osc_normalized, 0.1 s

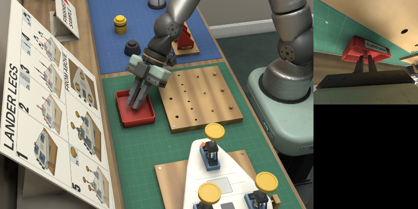R 541 67 31, 51 43 -74, -64 77 0, 13. Camera 641 798 796, -15 -67 -72, -98 21 1

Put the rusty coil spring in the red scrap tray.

[0.000, 0.000, 0.000, 0.000, 0.000, 0.000, 0.27]
